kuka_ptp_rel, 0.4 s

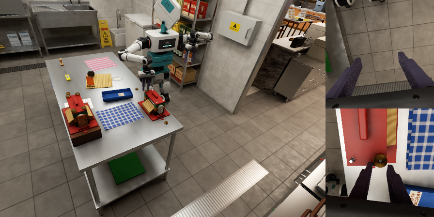R joints 81 61 -69 81 -97 103 27, 502 -429 156, 0 0 -100, -16 -99 0, 31. L joints 108 36 -80 111 111 -103 79, 371 125 266, 0 0 -100, -1 100 0, 80. Torso joints 393. Base. Camera 1611 -1066 1005, -62 47 -63, 54 84 10

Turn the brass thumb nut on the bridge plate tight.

R: PTP_REL {A1 1.93, A2 -6.50, A3 -0.76, A4 -10.80, A5 -2.79, A6 -0.46, A7 -6.20}
L: PTP_REL {A1 0.11, A2 0.16, A3 0.11, A4 0.36, A5 0.13, A6 0.01, A7 0.22}
